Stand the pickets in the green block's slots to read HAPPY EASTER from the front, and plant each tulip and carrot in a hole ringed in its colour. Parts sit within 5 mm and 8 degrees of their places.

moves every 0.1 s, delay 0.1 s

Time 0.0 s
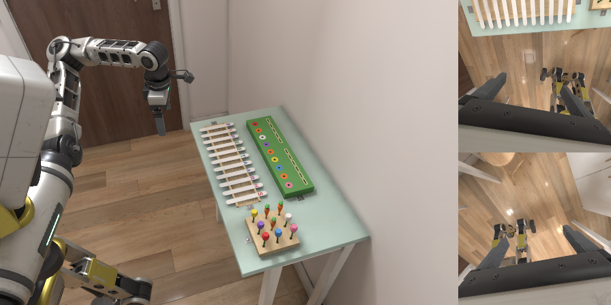C547 R458676272500600500501500400110e408626221 L456669443501600500501500400110e388627466

hold
B502500505
B508500518
B516500534
R502500501 L501501501 B524501549
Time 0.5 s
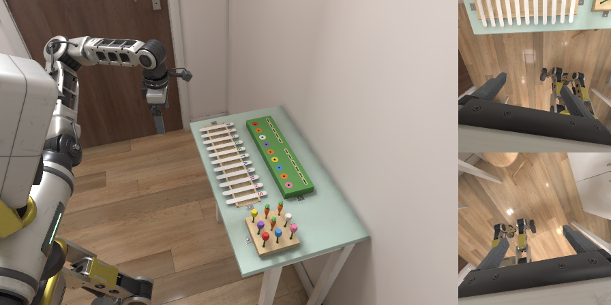C547 R465676277500600500506500400110e418626223 L453669447501600500506500400110e385627467

L500501501 B529502560
B531502565
R500500501 B530502565
B528502560
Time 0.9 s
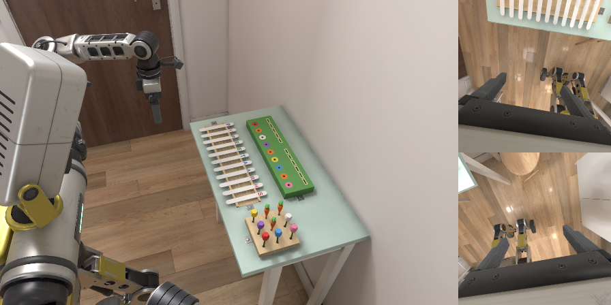C547 R490676295500600500526500403110e453625233 L445669460501600500525500403110e374627466

B524501551
B517500537
R499500499 B509500521
L499499499 B506500506
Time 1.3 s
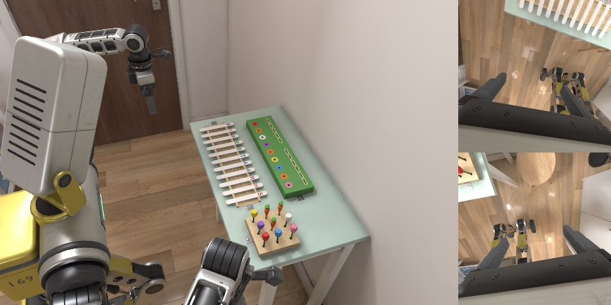C547 R503677309500600500537500407110e472625242 L439669467501600500536500407110e368627465

R499500498 L500499499 B515500499
L502500500 B530500498
B543500499
B548500499
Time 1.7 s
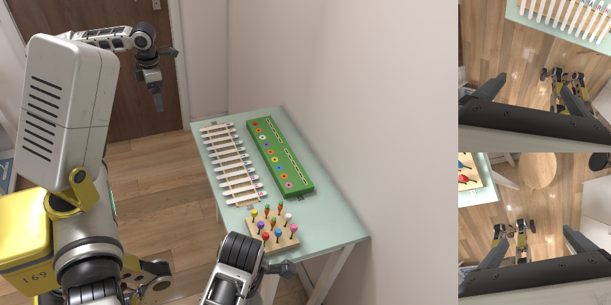C547 R511676312500600500537500407110e480626245 L447669470501600500536500407110e374627467

B542500499
B529500500
B512500500
hold
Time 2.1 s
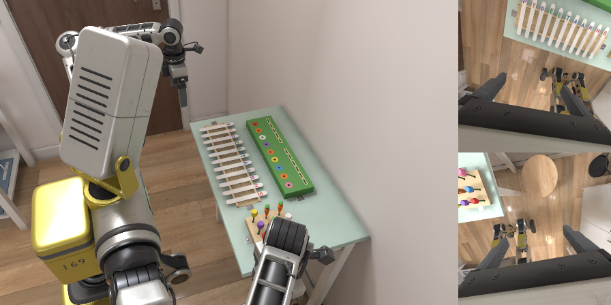C547 R527677318500600500536500407110e497626252 L464669477500600500536500407110e392627474

hold
hold
hold
hold
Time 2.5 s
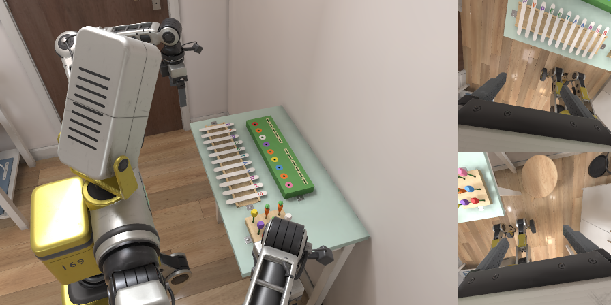C547 R526677317500600500536500407110e496626252 L462669476501600500536500407110e391627474

hold
hold
L500502501499499499500
L501506503498497498500
L502510505497496498500e499515506
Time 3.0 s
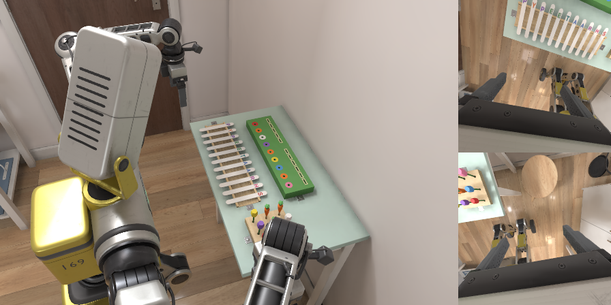C547 R526677317500600500536500407110e496626252 L463670477502600499538498408110e391629475

L504515506496495497500e499520508
L506519505495494496500e500526510
L510523504495493496500e503532512
L515527501494493496500e506535512
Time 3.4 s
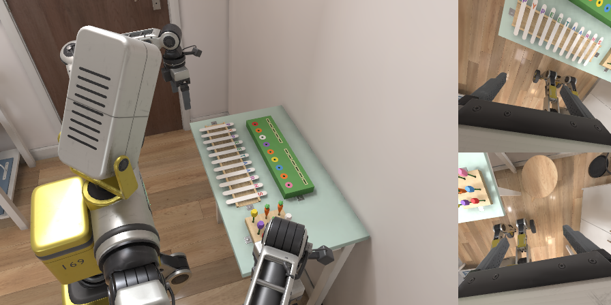C547 R526676317500600500536500407110e496626252 L466678479508599492546489412110e391640479

L520529498493494496500e511537512
L526530493494496497500e519539512
L532531487494497497500e526540512
Re500499500 L537529481495499498500e533536510
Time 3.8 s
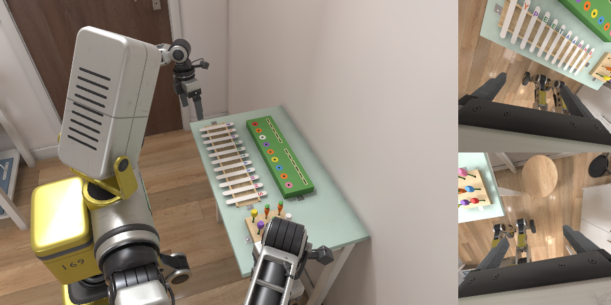C547 R526676317500600500536500407110e496626252 L475690477513598484551479416110e396653483

L542525475497501498500e540529508
L549522467500503498500e551527506
L548517464502504498500e551518503
L544512463504505498500e552510499
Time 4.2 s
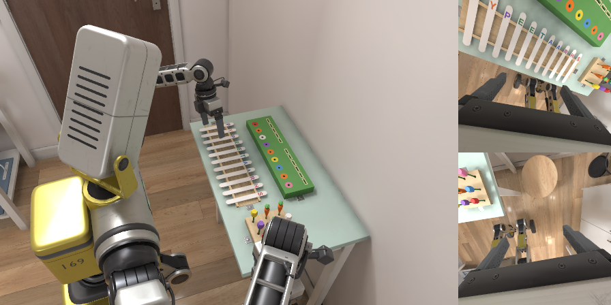C547 R526677317500600500536500407110e496626252 L496701463516597480547475415110e420668487

L542506462506506498500e553503496
L539503462507506497500e550497493
L535501465509506497500e546493491
L530499468510506496500e542489489
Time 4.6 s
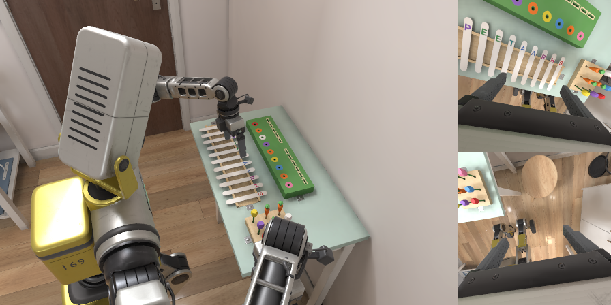C547 R526677317500600500536500407110e496626252 L514703446517598490539484409110e442668484

L525497472510505496500e535486489
L520496476509504496500e529487489
L517496481508504496500e523487490
L513497486507503497500e520489490
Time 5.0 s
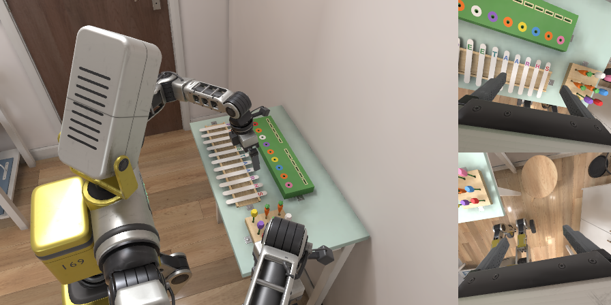C547 R526676317500600500536500407110e496625252 L523701436523597503532496405110e456662479

L508498490505502498500e512492494
L504499495503501499500
hold
L500500500
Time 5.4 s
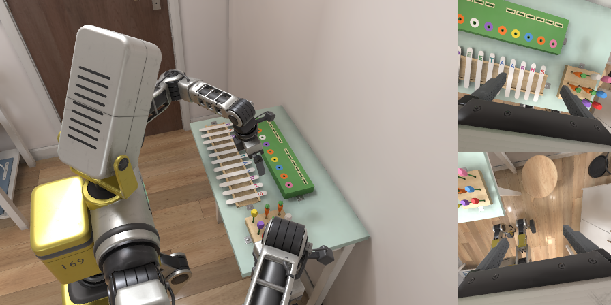C547 R526677317500600500536500407110e496625252 L526701433525597508530500405110e460660477

L500500500
hold
L500500500499500501460
L498498500498500505460
L496498499496500511460
L494508499494501519460
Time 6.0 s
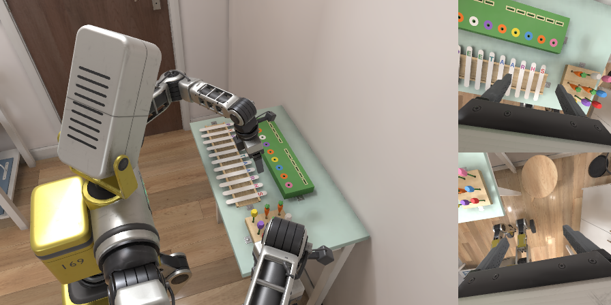C547 R526677317500600500536500407110e496625252 L525700433519598506530500405066e462659476

L493523499493501523462
L494540499494500519500
L496549499496500513500
L498547500498500508500
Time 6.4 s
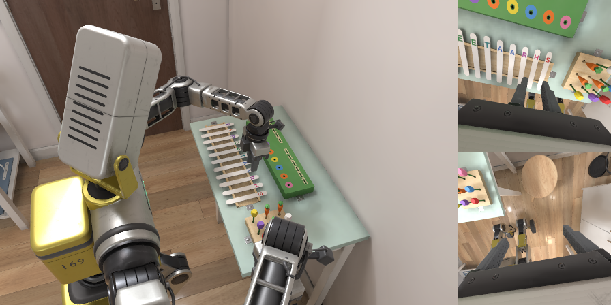C547 R526677317500600500536500407110e496625252 L523710432492600497529500404028e466664472

L499538500499500504500e502514496
L499526500
L500515500500500500500
L500507499
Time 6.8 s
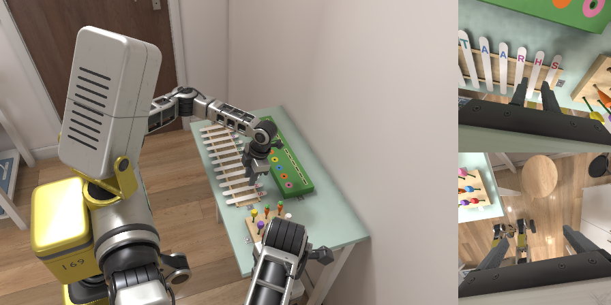C547 R526677317500600500536500407110e496626252 L522727432484599495529500404028e468671470

hold
L500500500
hold
L500501500
L500508500
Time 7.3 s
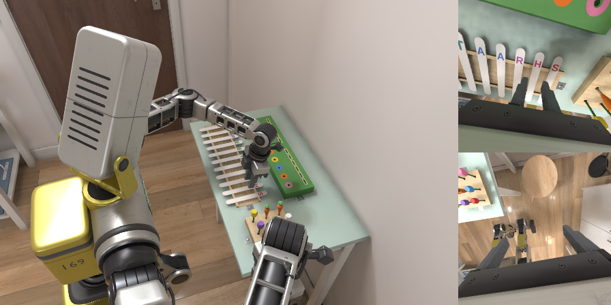C547 R526677317500600500536500407110e496626252 L522729432484599495529500404028e468672470

L500515501
L500517501
L500515500
L500509500
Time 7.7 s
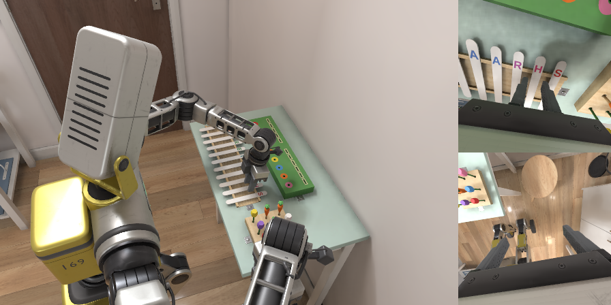C547 R526677317500600500536500407110e496626252 L522736432484599495529500404028e468675469

L500504500
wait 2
L500500500
hold
L500500500500500500472
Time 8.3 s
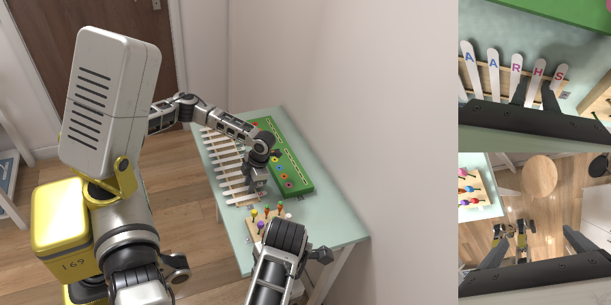C547 R526677317500600500536500407110e496626252 L522737432484599495529500404028e468675469

hold
hold
hold
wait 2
L501490504500500498500
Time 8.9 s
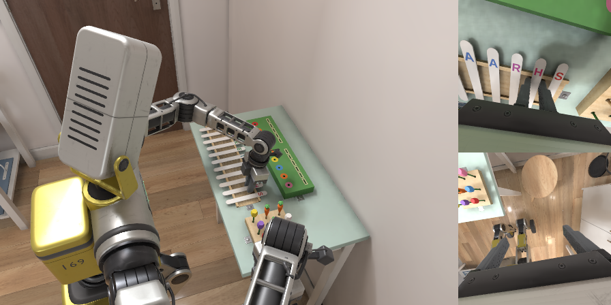C547 R526677317500600500536500407110e496626252 L522737432484599495529500404017e468675469

L502480510501500494500
L504471523504500487500
L506465537506500481500
L507465548507500478500
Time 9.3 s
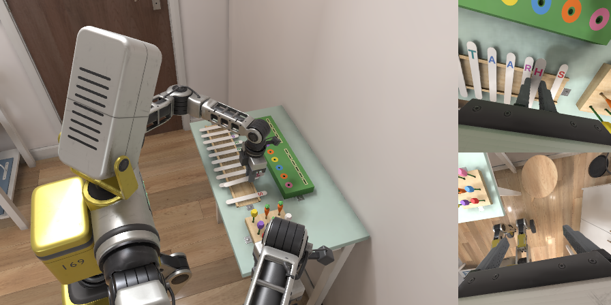C547 R526677317500600500536500407110e496626252 L524727440498600499529500404017e463672473

L508468555507500476500e455484524
L509473559507500476500e453487520
L509477562507500477500
L510480564507500477500
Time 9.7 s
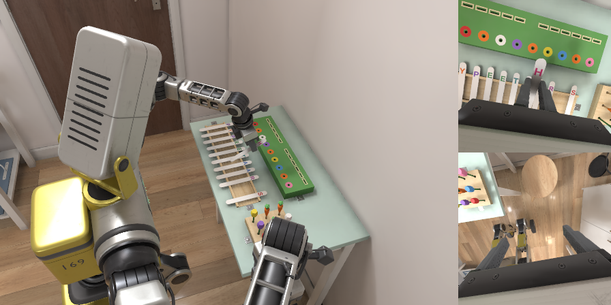C547 R526676317500600500536500407110e496626252 L528712468538592510529499404017e439664485

L512482565507500477500
L515483562508499476500
L517485558508499475500
L519488550508500475500
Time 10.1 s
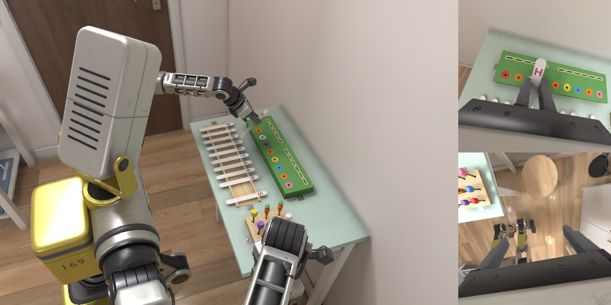C547 R526677317500600500536500407110e496626252 L534705496568571520529499404017e425665487

L520491543508500475500
L521494536508499474500
L522497529507499475500
L521502519506501478500
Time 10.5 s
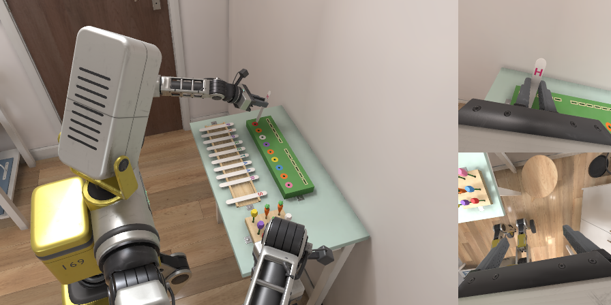C547 R526676317500600500536500407110e496626252 L543701512589538527530500404017e423671486

L517507513505501482500
L511511508503500488500
L505513504501499493500
L501508502
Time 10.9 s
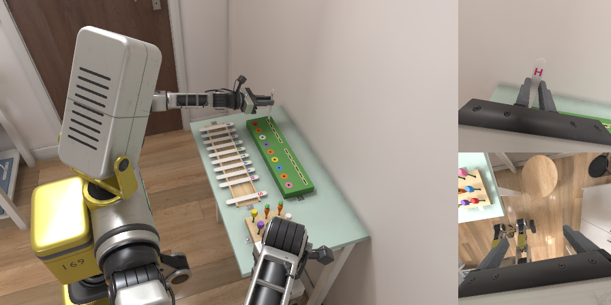C547 R526677317500600500536500407110e496626252 L548704516594519528529500404017e426682483

L500503501
L501500499500500500500
hold
L500500500
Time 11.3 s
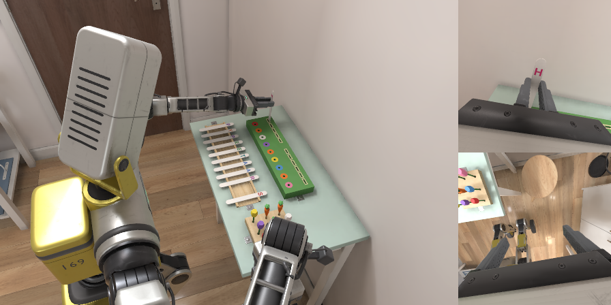C547 R526677317500600500536500407110e496626252 L548706517594517528529499404017e427686482

hold
L500501500
L500503500
L500505500
L499505500
L500507500
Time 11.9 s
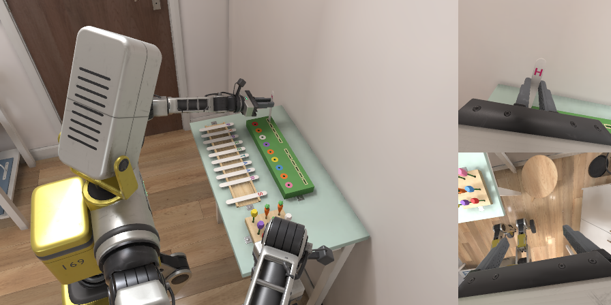C547 R526676317500600500536500407110e496626252 L548706517594517528529499404017e427687481

L500510500
L500512500
L500515500
L500517500
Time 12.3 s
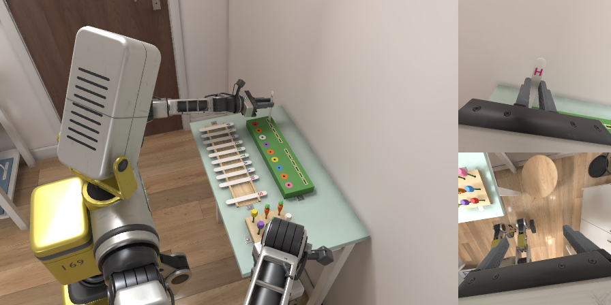C547 R525676317500600500536500407110e496626252 L548706517595515528529499404017e427689480

L500501500500500501500
L500500500499500502500
hold
hold
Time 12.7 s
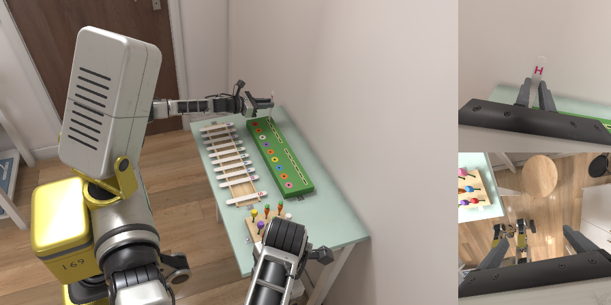C547 R526677318500600500536500407110e496626252 L548707517595516528529499404017e427688481

hold
hold
L499500499500500501500
L499502499
L499504500500500501500
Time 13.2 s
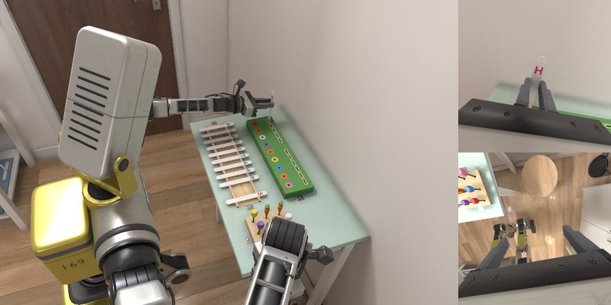C547 R526676317500600500536500407110e496626252 L548707517594517528529499404017e427688481

L500505500
L500505500
L499505500
L499505499
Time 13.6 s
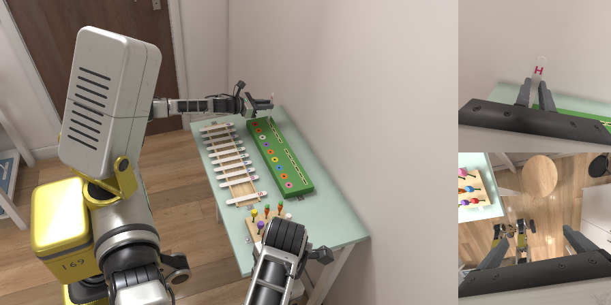C547 R526676317500600500536500407110e496626252 L548709517594518528529499404017e427688481

L500505499500499501500
L500505499
L500504499
L499505499
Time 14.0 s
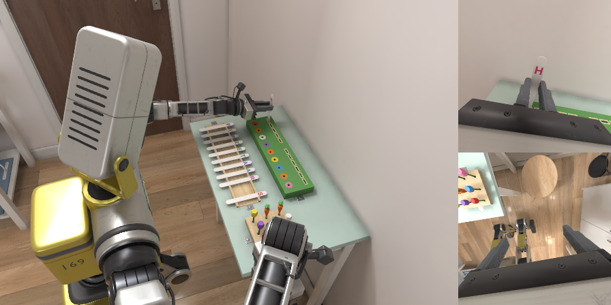C547 R526677317500600500536500407110e496626252 L547711517594518529530500405017e427690480

L500505499
L500504499
L500502500
hold
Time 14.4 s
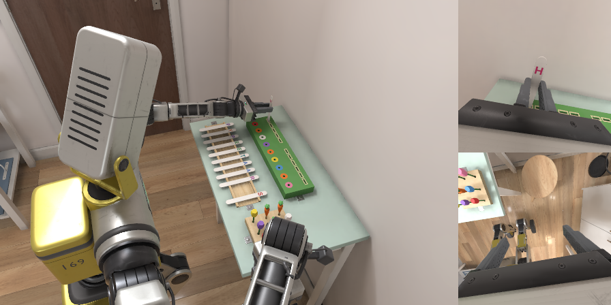C547 R526677317500600500536500407110e496626252 L547712517594518529530500405017e427691479

hold
L500500499500500500510
L500500499500500500506
hold
